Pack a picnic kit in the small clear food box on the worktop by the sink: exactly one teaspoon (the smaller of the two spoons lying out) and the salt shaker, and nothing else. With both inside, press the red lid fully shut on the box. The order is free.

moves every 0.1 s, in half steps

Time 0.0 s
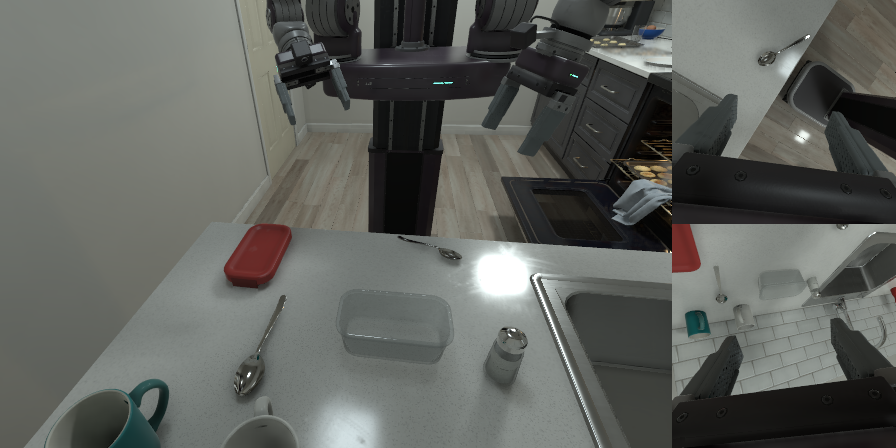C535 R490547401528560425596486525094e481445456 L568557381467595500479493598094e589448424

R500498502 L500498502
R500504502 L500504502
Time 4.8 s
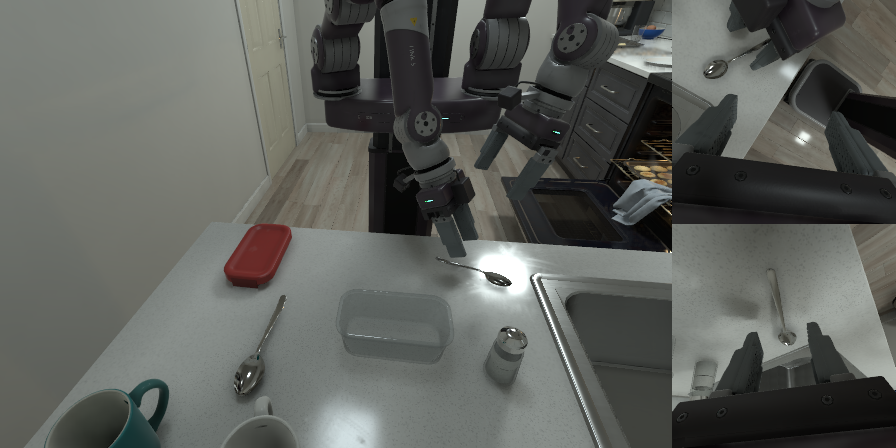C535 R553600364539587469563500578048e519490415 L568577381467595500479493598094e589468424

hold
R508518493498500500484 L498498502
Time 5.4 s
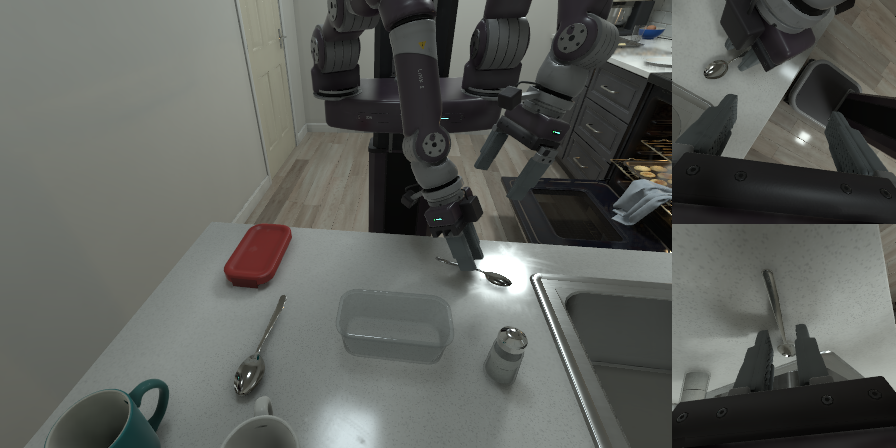C535 R557608360539587469563500578026e522497412 L568577381467595500479493598094e589468424

R508516495
R504510498500502500500
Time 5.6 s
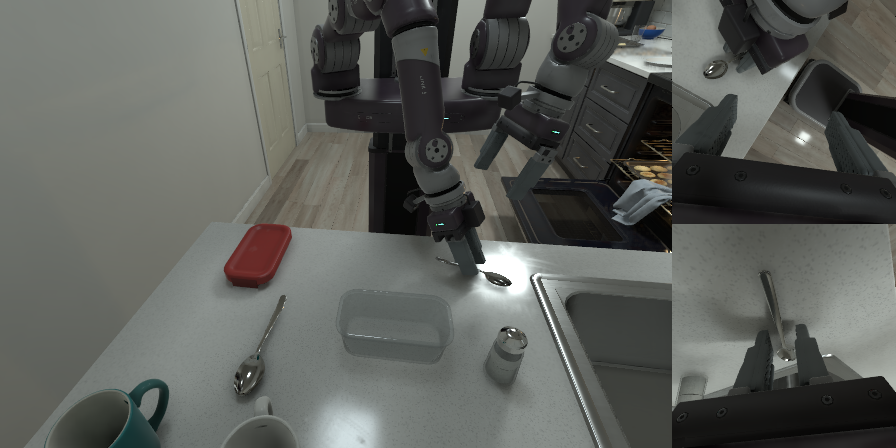C535 R558609360539587468563500578026e523500411 L568577381467595500479493598094e589468424

R502504498
hold
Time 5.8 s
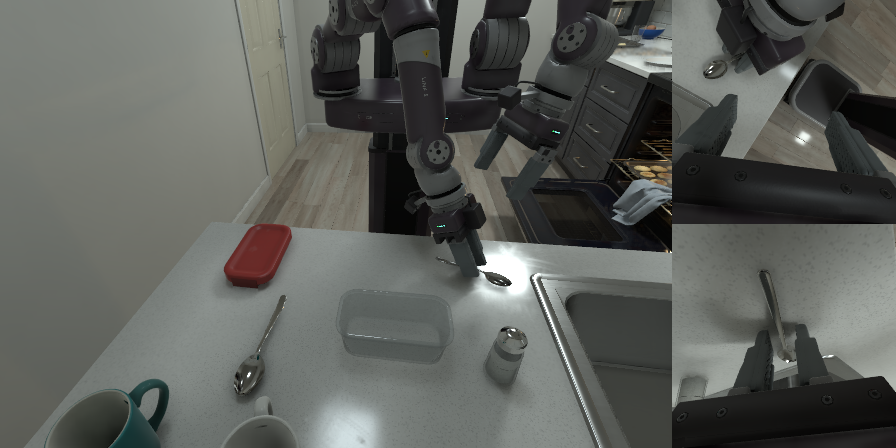C535 R559610359538587468564500577026e524500411 L568577381467595500479493598094e589468424

R498500502
R498500504500500500474
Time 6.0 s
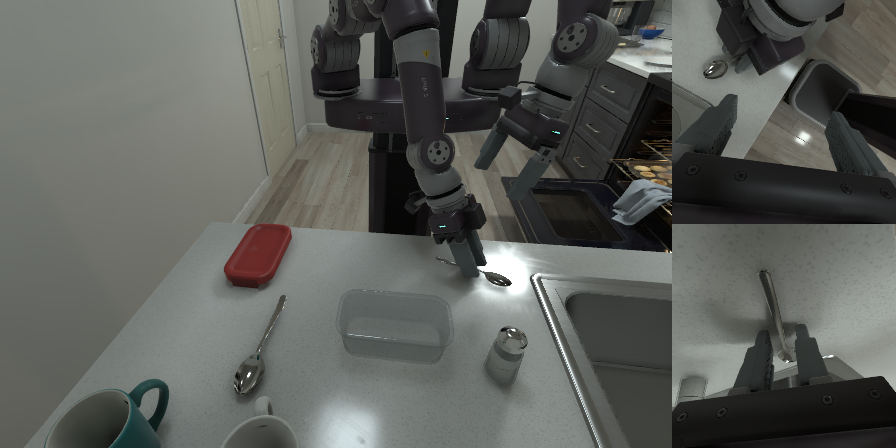C535 R559610359538587468563500577026e524501411 L568577381467595500479493598094e589468424

hold
hold
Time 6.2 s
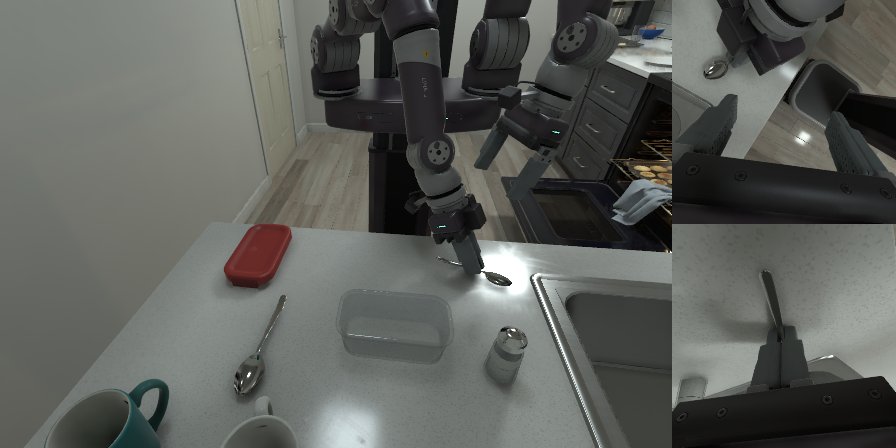C535 R559610359538587468564500577005e524501411 L568577381467595500479493598094e589468424

R498498502
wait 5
R498498504
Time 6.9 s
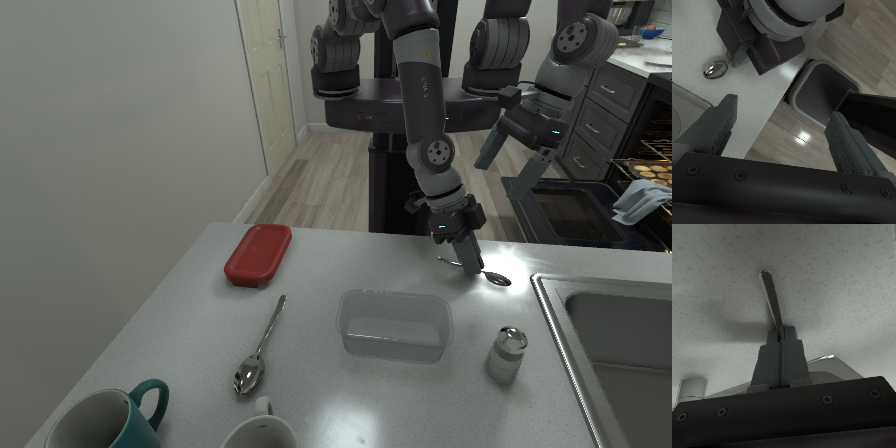C535 R559610359538587468564500577005e524501411 L568577381467595500479493598094e589468424

hold
hold
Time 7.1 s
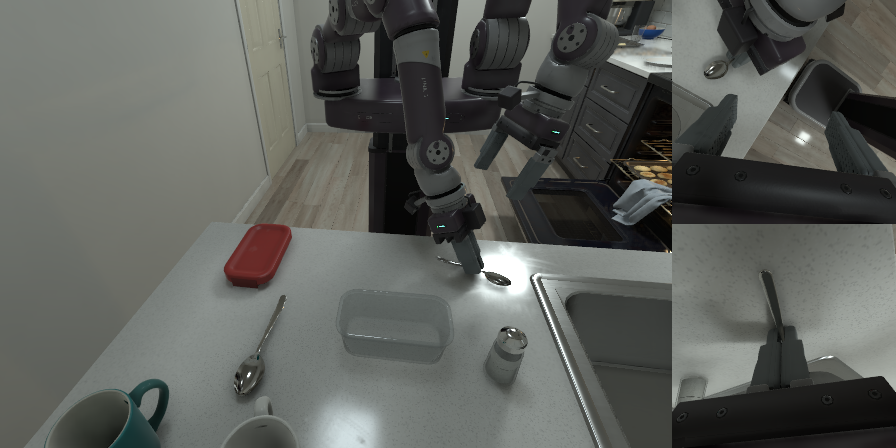C535 R559610359538587468563500577005e524501411 L568577381467595500479493598094e589468424

hold
R494462500500498500500
